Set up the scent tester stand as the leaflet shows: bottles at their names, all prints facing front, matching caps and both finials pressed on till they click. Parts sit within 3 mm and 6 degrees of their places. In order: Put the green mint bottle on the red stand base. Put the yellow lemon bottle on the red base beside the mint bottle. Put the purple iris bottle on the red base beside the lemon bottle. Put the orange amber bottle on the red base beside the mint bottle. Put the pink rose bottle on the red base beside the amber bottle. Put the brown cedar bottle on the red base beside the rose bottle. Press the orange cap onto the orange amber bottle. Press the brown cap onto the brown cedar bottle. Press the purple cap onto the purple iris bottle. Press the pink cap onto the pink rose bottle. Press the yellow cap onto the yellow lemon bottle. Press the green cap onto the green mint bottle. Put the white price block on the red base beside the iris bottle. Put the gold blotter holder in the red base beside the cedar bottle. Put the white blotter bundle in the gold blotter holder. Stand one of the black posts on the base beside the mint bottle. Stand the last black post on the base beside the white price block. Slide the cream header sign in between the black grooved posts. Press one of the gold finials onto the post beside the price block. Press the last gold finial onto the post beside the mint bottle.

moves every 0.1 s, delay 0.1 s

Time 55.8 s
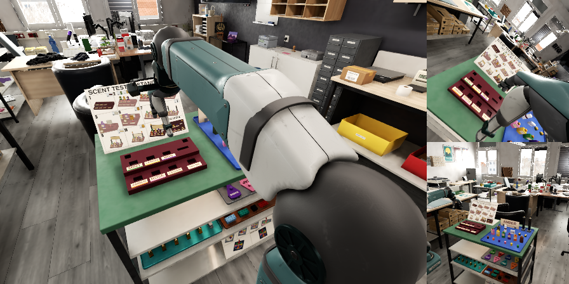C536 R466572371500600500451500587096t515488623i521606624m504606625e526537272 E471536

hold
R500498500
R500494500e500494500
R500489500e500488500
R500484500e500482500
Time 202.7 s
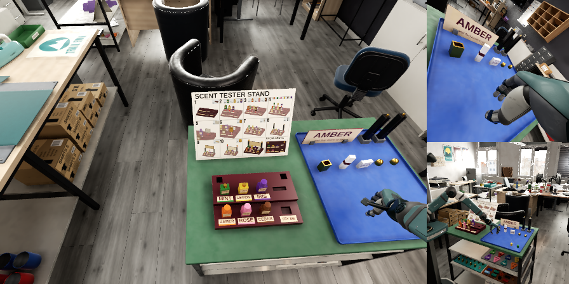C553 R645674308501600501570499572034t515522625i521571625m504572625e580564237 E587553

R558507498500507500500
R558507498500507500500
R558507498500506500500
R557508499500505499500
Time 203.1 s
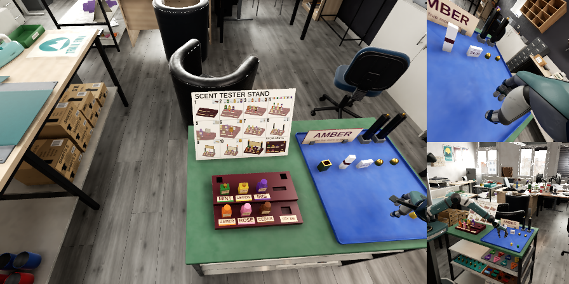C553 R665677308500600500576500565034t515522625i521571625m504572625e589574238 E587553

R555507499500505499500
R546506499500505500500
R534504499
R519502499
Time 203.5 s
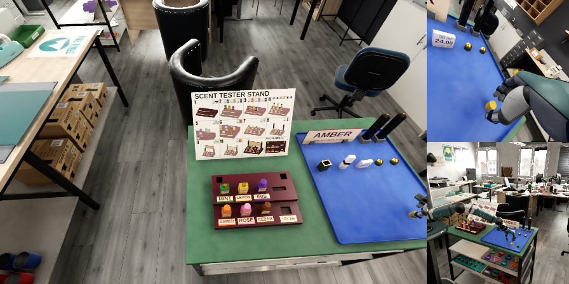C553 R687680308499600499580501560034t515522625i521571625m504572625e600597238 E587553

hold
hold
hold
R500509501
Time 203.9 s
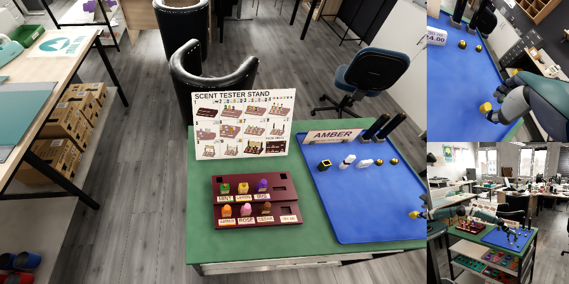C553 R689680308500600499580500560034t515522625i521571625m504572625e601599238 E587553

R499517502
R499521502
R500518501
R500512500
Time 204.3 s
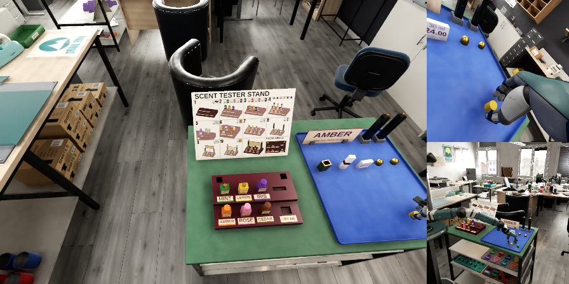C553 R689686308500600499580500560034t515522625i521571625m504572625e601603239 E587553

hold
hold
hold
Rt500514500i500488500m500488500
hold
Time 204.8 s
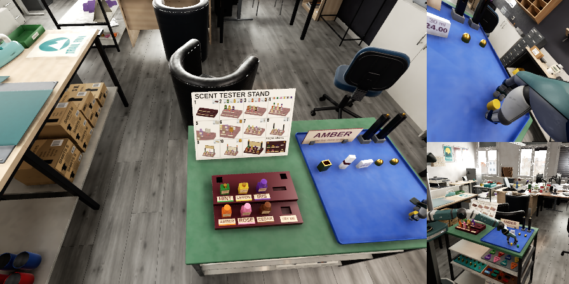C553 R689688308500600500580500560033t515522625i521571626m504571625e601605239 E587553

Rt500512500i500488500m500488500
Rt500508497i500495498m500498498
Rt502519493i499489496m500495497
Rt503529486i499483492m500492495
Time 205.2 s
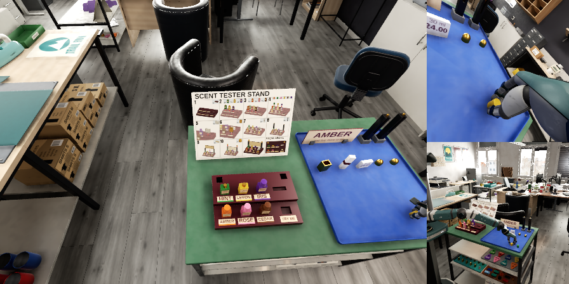C553 R689688308500600500580500560014t515532626i521561626m504561626e601605239 E587553

R497494500t503529487i499482492m500490496
R491484501t503529487i499480491m500489495
R478478503500498500500t503528488i498481492
R461481506500496500500
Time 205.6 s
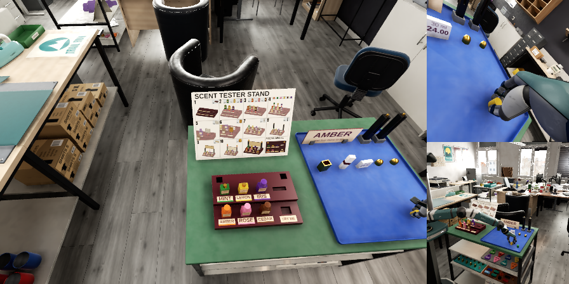C553 R686684309500600500580500560010t515535624i523560625m503562625e599597239 E587553

R448485507500494500500
R444488507500493500500
R443488507500493500500
R444489508499493501500
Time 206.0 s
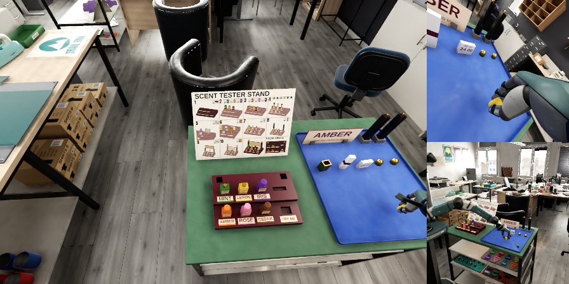C553 R669679311501600500575499566011t514535624i521560625m503561625e592581239 E587553

R443489508499493501500
R443489508499493501500
R444488509500492501500
R444489509500492501500
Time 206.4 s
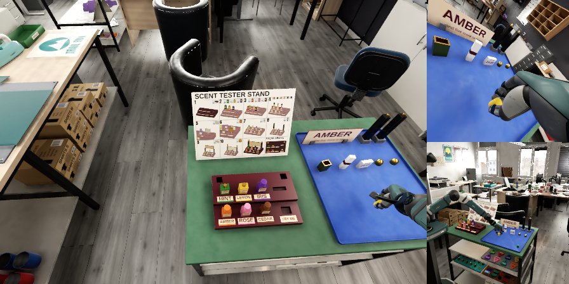C553 R645674314501600500568500573011t514535624i521560625m503561625e581567239 E587553

R443489509500491501500
R443489509500491501500
R443488509500491501500
R443488509500490501500
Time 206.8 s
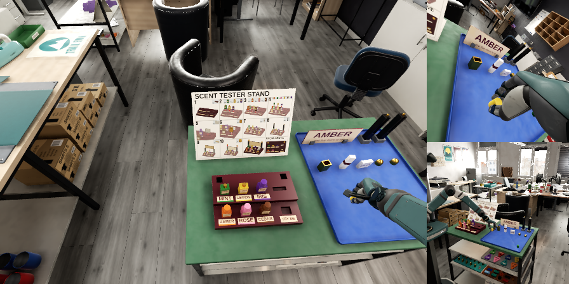C553 R623670317501600500559499581011t514535624i521560625m503561625e570558239 E587553

R443489509499490501500
R443489509499490501500
R442489509500490500500
R442488509500489500500
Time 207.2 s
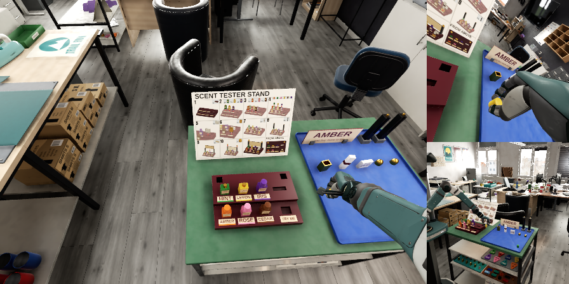C553 R600665320500600500547500588011t514535624i521560625m503561625e559551237 E587553

R442488508500489500500
R442489508500489501500
R442489509500489501500
R442489509500489501500
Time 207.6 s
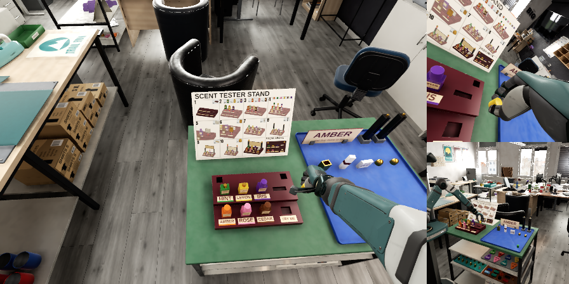C553 R577660323501600500532500595011t514535624i521560625m503561625e549546235 E587553

R442491508500489501500
R441494508500488500500
R440497508500488500500
R441500508499488500500
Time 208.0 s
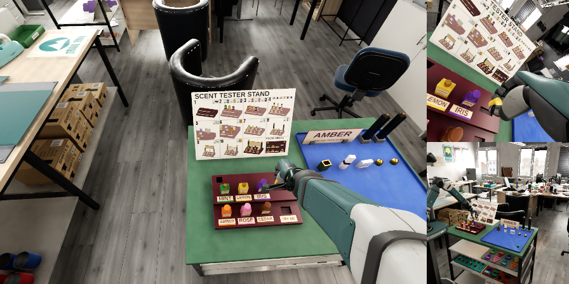C553 R554657326501600500516500599011t514535624i521560625m503561625e541544234 E587553

R447501507499490501500
R457502506500492501500
R471502504500495501500
hold
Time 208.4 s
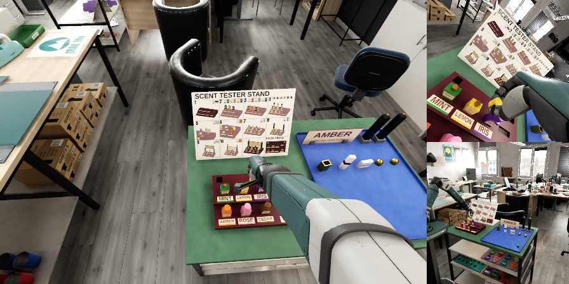C553 R532657329501600499501501600011t514535624i521560625m503561625e534545236 E587553

R495501500500499500500
hold
hold
R498500498503499500500
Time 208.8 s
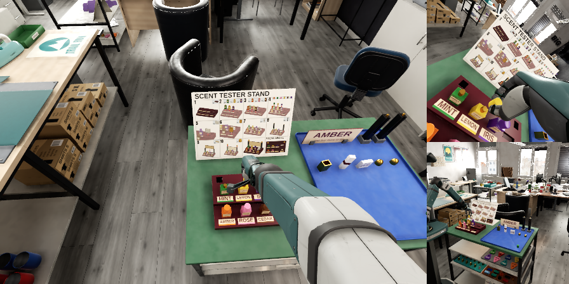C553 R529657329501600499499501600011t514535624i521560625m503561625e533545236 E587553

R497500496505498499500
R497500494505497499500
R497501495504498499500
R498506497
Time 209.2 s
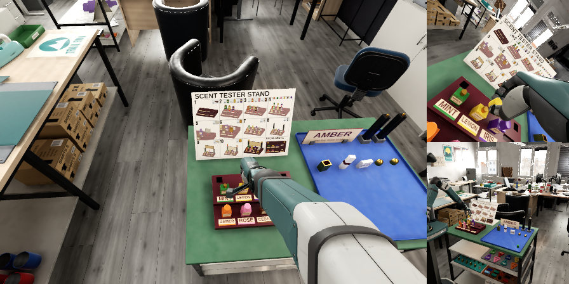C553 R529657328502600505497496600011t514535624i521560625m503561625e533544235 E587553

R499511499501499500500
R500511500
R500508500
R500504499500500500500
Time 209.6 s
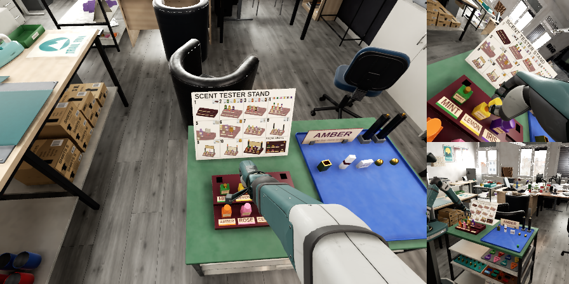C553 R528661328502600507496493600011t514535624i521560625m503561625e533545237 E587553

hold
Rt505528488i499480492m502489496
hold
R500500500
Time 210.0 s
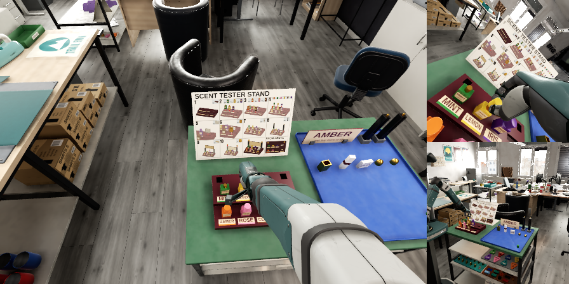C553 R528662328502600507496493600011t514535624i521560625m503561625e533546237 E587553

R501502500
R501504501
R501505500
R500506500
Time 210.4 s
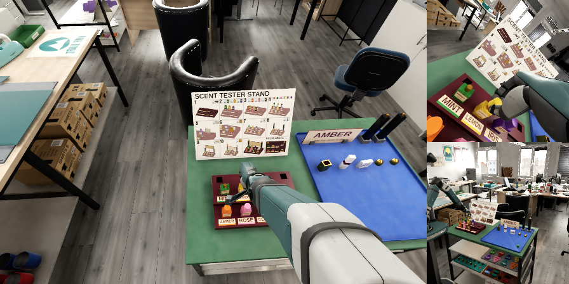C553 R528663328502600507496493600011t515535624i521560625m504561625e533546238 E587553

R500506500
R500506500
R500506500
R500506499
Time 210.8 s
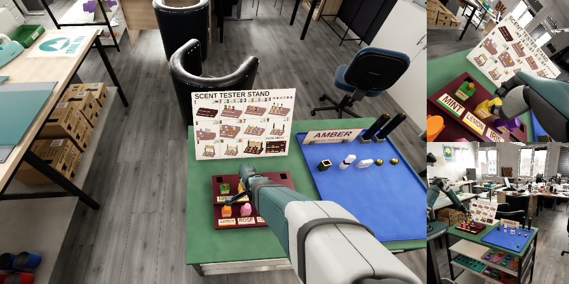C553 R528666328502600507496493600011t515535624i521560625m504561625e533547240 E587553

R500505500
R500507499
R500509500
R500511499
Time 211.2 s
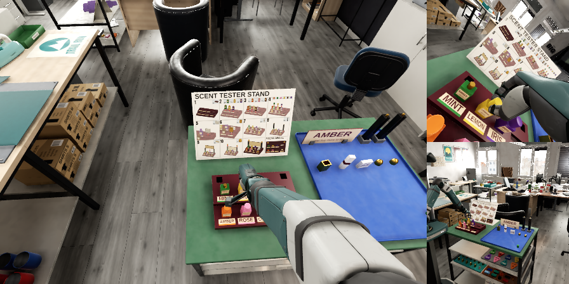C553 R528667328502600507496493600011t514535624i521560625m504561625e533548241 E587553

R500511499
R500511499t504529487i499481492m501490496
hold
R500501501499500500500
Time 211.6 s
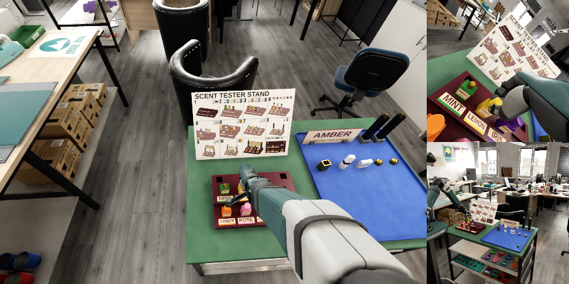C553 R529667329503600508496492600010t514535624i522559625m504561625e533548241 E587553

hold
hold
hold
hold
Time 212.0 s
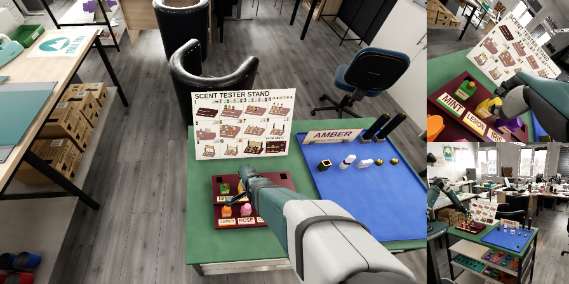C553 R529667328503600507496493600010t514535624i523559625m504561625e533548240 E587553

hold
R499501499t502518494i498489496m500494498
Rt500503499i500498499m500499499
R499500499t500498500i500502500m500502500
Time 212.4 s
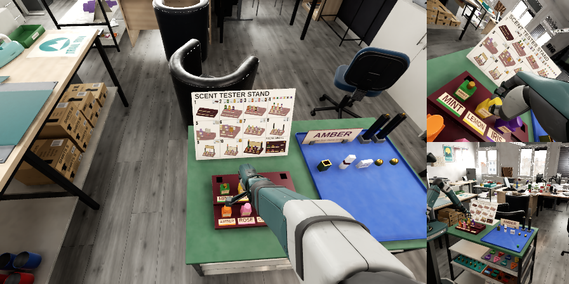C553 R529667328502600507496493600011t514535624i523559625m504562625e533548240 E587553

R500498499t500497500i500503500m500504500
R501487499t501492500i500507500m500507500
R505476499500501500500t501488500i499511500m500511500
R523478497499505500500t501491500i499508500m500506500
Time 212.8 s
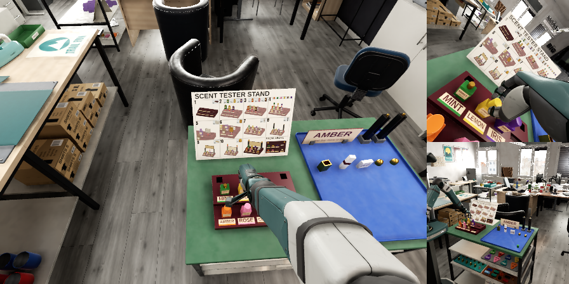C553 R529665328503600507496493600019t514530624i523564625m504566625e533547238 E587553

R543488494499509500500t500496500m500502500
R555496493499512500500i499500500
R557499492499512500500
R558502492499512500500
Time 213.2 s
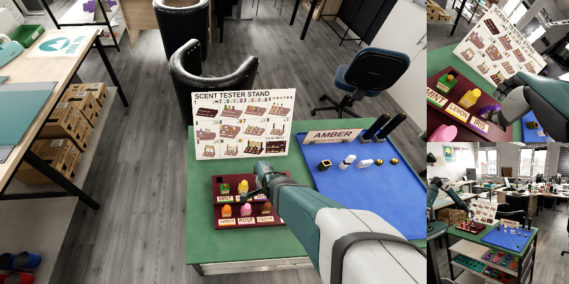C553 R543659326503600506507494600035t515522624i522572625m504572625e537544234 E587553

R558503492500512500500
R559506492500512500500
R559508491499512500500
R559509491499512500500
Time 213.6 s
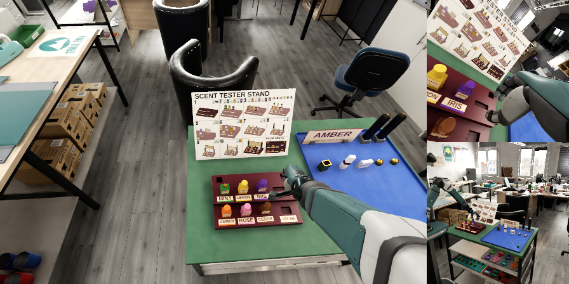C553 R569660322503600504526495596034t515522624i521571625m504572625e547545234 E587553

R558509491500512500500
R558509491500511500500
R558509491499511500500
R558509491499511500500
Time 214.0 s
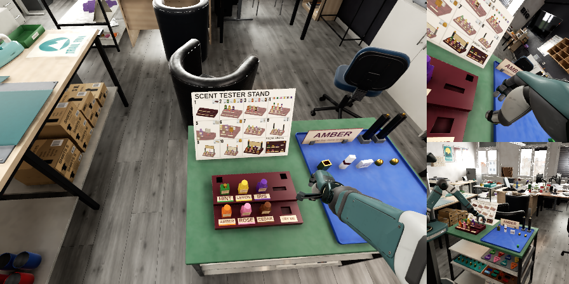C553 R592664319503600503542496591034t515522624i521571625m504572625e557549236 E587553

R558509491500510500500
R558509491500510500500
R558509491500510500500
R558509491500510500500
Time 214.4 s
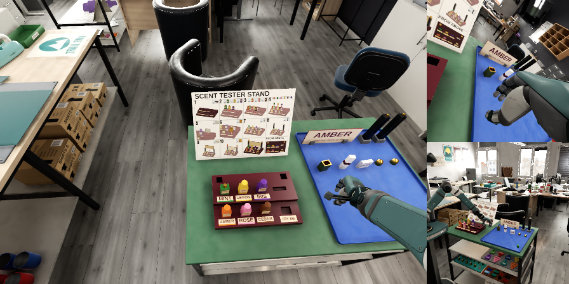C553 R612667316502600502554497584034t515522624i521571625m504572625e565553237 E587553

R558509490500509500500
R557509490500509500500
R557509491500508500500
R557509491500508500500
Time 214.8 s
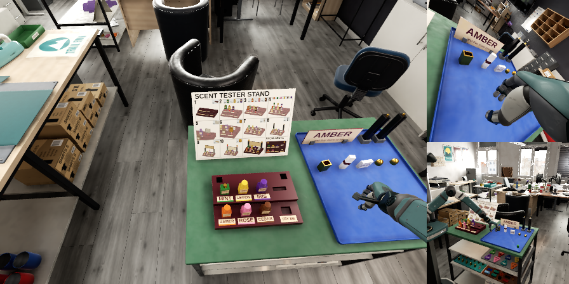C553 R638672313501600501566498575034t515522624i521571625m504572625e578563238 E587553

R557509491500508500500
R557509491500508500500
R556509491500507500500
R556509491500507500500
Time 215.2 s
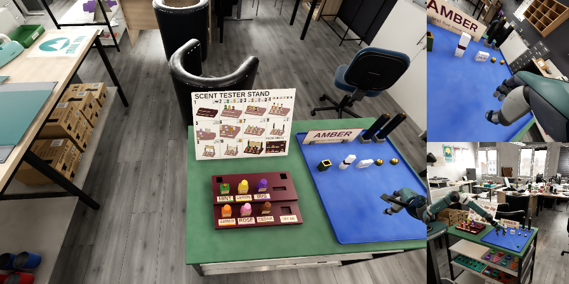C553 R661676309500600500574500567034t515522624i521571625m504572625e589575238 E587553

R554508491500507500500
R545507492500505500500
R533505494500504499500
R518502497
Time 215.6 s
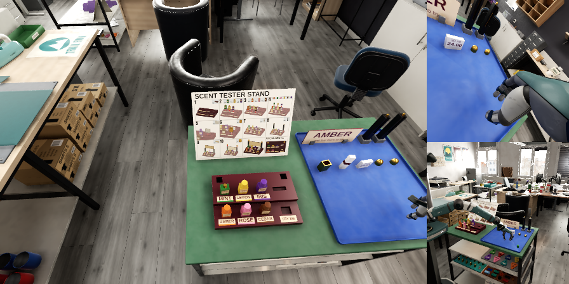C553 R680679306499600499579501561034t515522624i521571625m504572625e596587238 E587553

hold
hold
hold
B501500500
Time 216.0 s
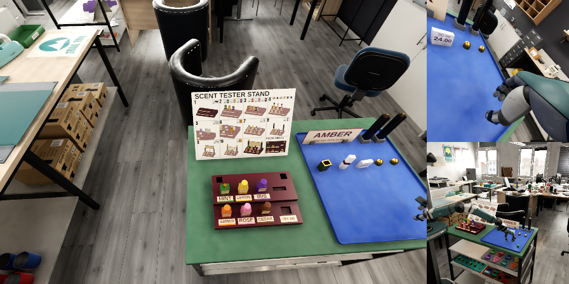C553 R684679306500600500580500560034t515522624i521571625m504572625e599591237 E587553

R500500500500500500500 B510500501
B525500502
B540500502
B546500502
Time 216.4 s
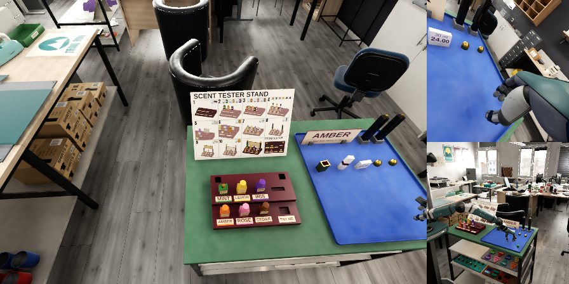C553 R685679306501600500580500560034t515522624i521571625m504572625e600591237 E587553

B543500502
B531500502
hold
hold
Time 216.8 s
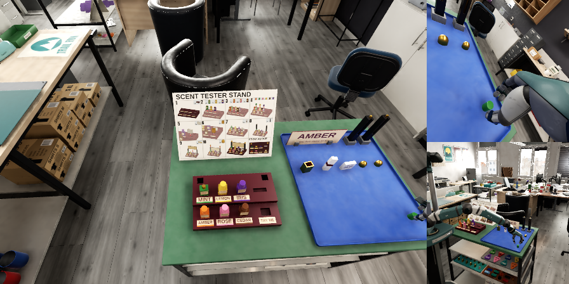C553 R684680306500600500580500560034t515522624i521571625m504572625e598591237 E587553

hold
hold
hold
hold
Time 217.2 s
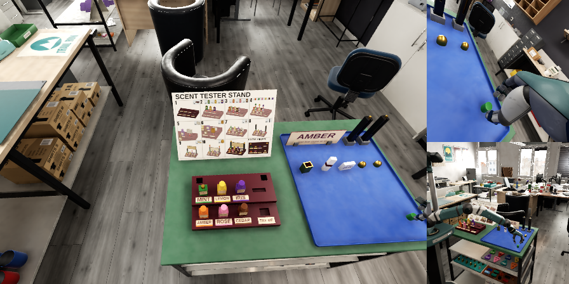C553 R684679306500600500580500560034t515522624i521571625m504572625e599591237 E587553

hold
hold
hold
hold
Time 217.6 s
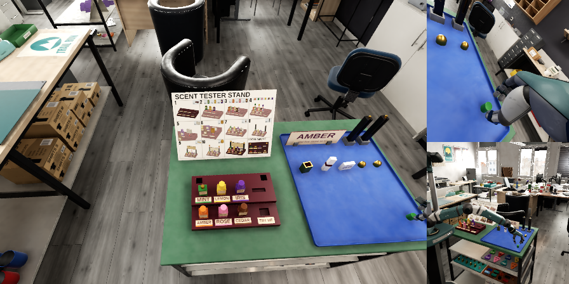C553 R684679306500600500580500560034t515522624i521571625m504572625e599591237 E587553

R500501500
R501509501
R502517502
R501522502
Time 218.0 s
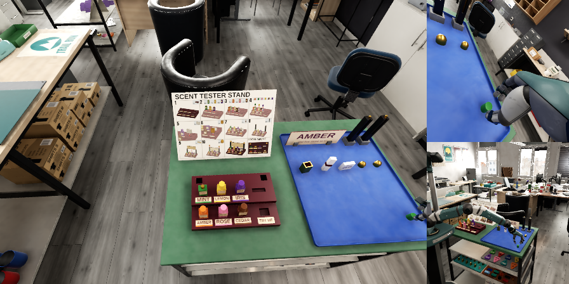C553 R685682306500600500580500560034t515522624i521571625m504572625e599594238 E587553

R501519502
R500512500
hold
hold
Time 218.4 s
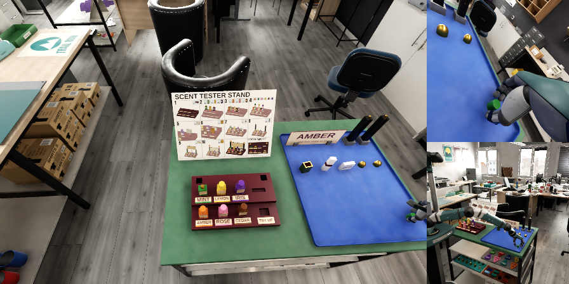C553 R685688307500600500580500560034t515522624i521571625m504572625e600598238 E587553

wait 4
R501500500
hold
hold
hold
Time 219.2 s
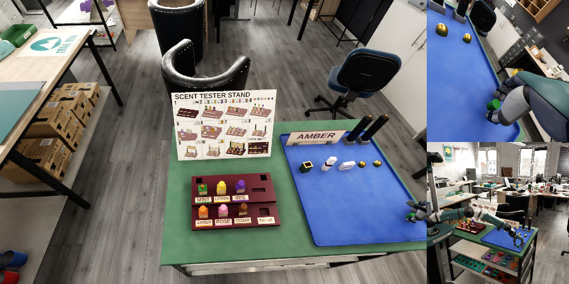C553 R685688307500600500580500560034t515522624i521571625m504572625e600599238 E587553

Rt500511500i500489500m500488500
hold
Rt500511500i500488500m500487500
Rt500503500i500495500m500494500
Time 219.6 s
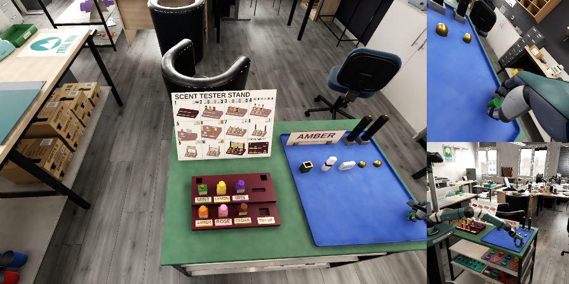C553 R685688307500600500580500560016t515531624i521562625m504562626e600599238 E587553

Rt501504499i500497499m500499499
Rt502517494i499491496m501496497
Rt503528488i499484492m501493495
Rt503529487i499482492m501491495
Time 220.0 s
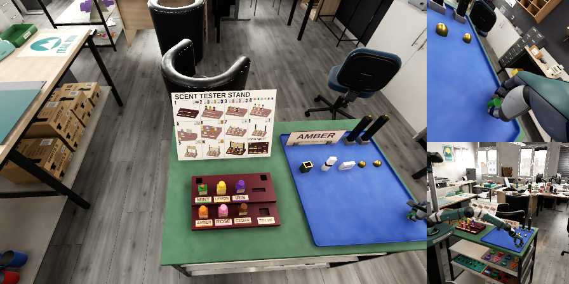C553 R685688307500600500580500560012t515533624i521560625m504560625e600599238 E587553

R497493500t503528488i499480492m501488495
R491483501500499500500
R478478503500497500500
R461482504500496500500i496482492m500488495
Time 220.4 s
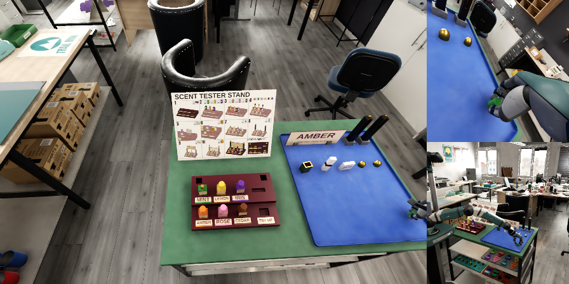C553 R683684307500600500579500561011t514534624i524558625m505560625e599595238 E587553

R449487505500495500500
R444490506500494500500
R444490506499493501500
R444490507499493501500
